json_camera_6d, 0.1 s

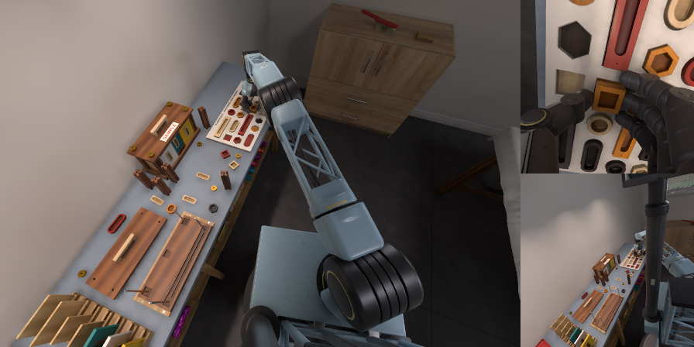R -37 -375 1232, 0 48 88, -98 -17 9, 35, tips 0 -29 176, 30 23 177, 0 29 178, -30 23 177. Base. Camera 1723, 0 -49 -87
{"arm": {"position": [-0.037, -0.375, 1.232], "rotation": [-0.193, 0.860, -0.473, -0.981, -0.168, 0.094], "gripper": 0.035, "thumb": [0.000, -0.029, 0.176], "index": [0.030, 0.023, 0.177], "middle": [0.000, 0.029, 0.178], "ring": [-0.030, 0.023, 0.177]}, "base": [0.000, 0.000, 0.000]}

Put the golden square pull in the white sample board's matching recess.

{"arm": {"position": [-0.037, -0.374, 1.233], "rotation": [-0.192, 0.860, -0.472, -0.981, -0.168, 0.095], "gripper": 0.020, "thumb": [0.000, -0.026, 0.176], "index": [0.030, 0.023, 0.177], "middle": [0.000, 0.023, 0.177], "ring": [-0.030, 0.023, 0.177]}, "base": [0.000, 0.000, 0.000]}
